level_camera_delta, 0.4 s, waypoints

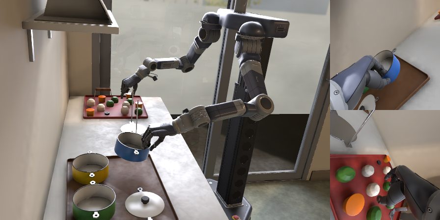R -175 627 1722, -25 96 9, -71 -12 -69, 36, tips 15 11 124, 15 82 125, 6 44 75, -10 40 66, -21 39 59. L -14 593 1074, -37 93 -1, 93 37 1, 1, tips 15 -35 125, 21 -50 125, 4 -52 124, -12 -51 122, -28 -62 109. Base. Camera 706, 3 37 93, 100 -9 0

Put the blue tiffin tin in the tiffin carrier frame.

R500500500t500501499i500500500m500500500r500501501l500500500 L495436574500501500499t502485496i499505498m500499501r500503499l500501500 B500500500
